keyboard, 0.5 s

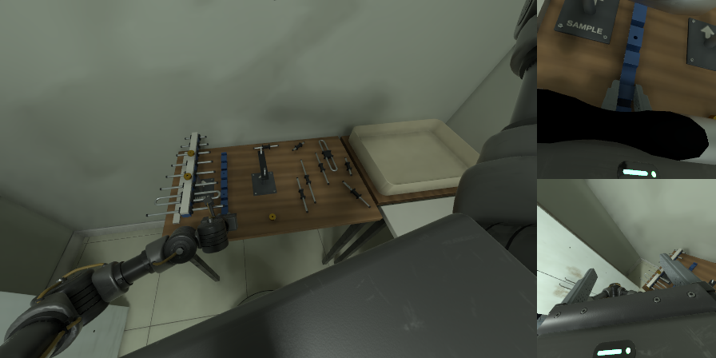R -9 23 281, -90 32 28, 39 35 85, 110. L -168 663 326, -9 76 65, 99 0 14, 25. Base. Head -21 53. Camera 684, 0 80 60, 100 0 0

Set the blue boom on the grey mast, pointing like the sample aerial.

L> d36 f1 s36 x25
